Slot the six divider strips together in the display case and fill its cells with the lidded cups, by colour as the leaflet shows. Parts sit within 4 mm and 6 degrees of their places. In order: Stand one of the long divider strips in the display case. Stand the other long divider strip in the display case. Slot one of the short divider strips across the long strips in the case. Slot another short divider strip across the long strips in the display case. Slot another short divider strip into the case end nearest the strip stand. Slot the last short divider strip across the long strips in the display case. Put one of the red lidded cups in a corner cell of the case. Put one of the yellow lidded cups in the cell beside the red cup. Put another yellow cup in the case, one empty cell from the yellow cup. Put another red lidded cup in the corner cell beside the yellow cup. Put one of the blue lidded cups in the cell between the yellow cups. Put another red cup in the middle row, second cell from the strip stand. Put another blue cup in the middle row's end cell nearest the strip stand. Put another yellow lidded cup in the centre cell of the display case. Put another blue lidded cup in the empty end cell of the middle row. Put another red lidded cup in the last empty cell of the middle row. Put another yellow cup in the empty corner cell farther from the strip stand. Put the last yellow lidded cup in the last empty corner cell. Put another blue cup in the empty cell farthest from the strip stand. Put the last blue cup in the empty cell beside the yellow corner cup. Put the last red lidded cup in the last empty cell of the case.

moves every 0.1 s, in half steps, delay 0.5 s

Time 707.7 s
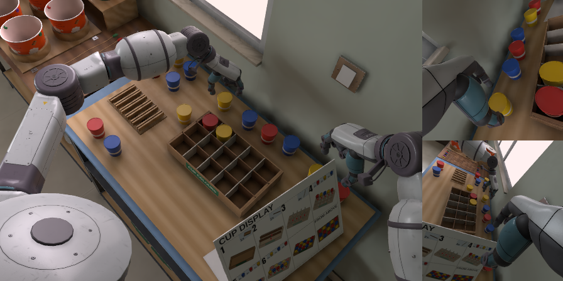C557 R583694361500600500464500593048t522511653i522604655m508555593e600687237 L521765477500600500400500505048t521489653i521395655m509446592e399704425

L500524500t500495500i500504500
L500534500e506512502
L500530500t500496500i500504500
L500518500t500497500i500505500
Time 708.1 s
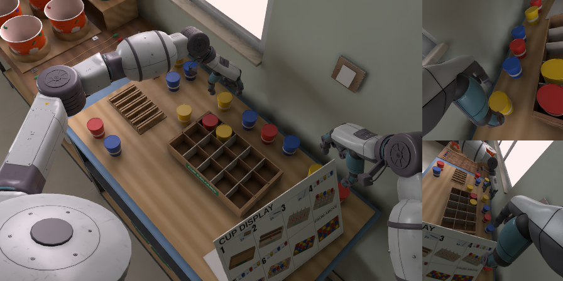C557 R583694361500600500464500593048t522511653i522604655m508555593e600687237 L521766477500600500400500504048t521489653i521395655m509446592e399705425

L500508500t500496500i500505500
Li500505500
Lt500496500i500505500
Lt500496500i500506500
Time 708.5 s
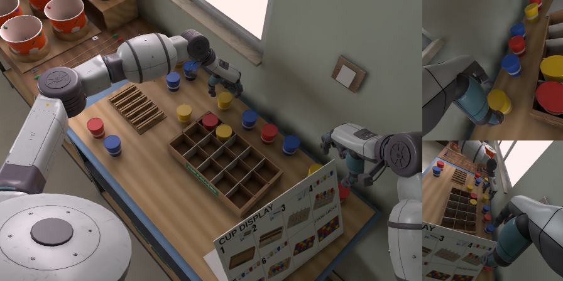C557 R583694361500600500464500593048t522511653i522604655m508555593e600688237 L521769477500600500400500504042t521485654i522398655m509446592e399706425

Lt500500499i500502500
Lt501496499i501505499m500500499
L500496500t501494499i501506499m500501496
L501476498t501493500i501507499
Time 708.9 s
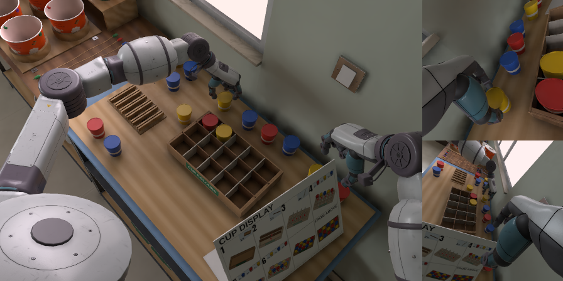C557 R583694361500600500464500593048t522511653i522604655m508555593e600688237 L521772478500600500400500504036t521481654i522404655m509446592e399707425

L501452496m500500496
L504422485m500500496e495456503
L510408470t500494499m500500496e493448502
L520410447500498500500e486442498
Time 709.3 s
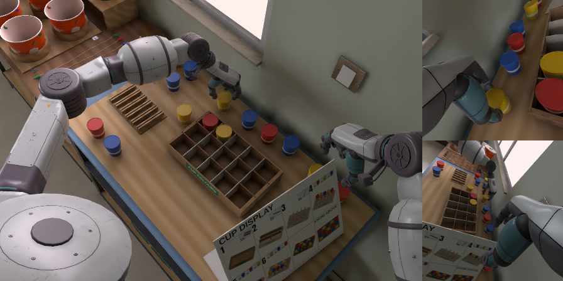C557 R583694361500600500464500593048t522511653i522604655m508555593e600688237 L521772478500600500400500504033t521480653i522407655m509446592e399707425

L526432424m500499497
L532454409
L534480399
L537492398498498499500m500499498e501472498
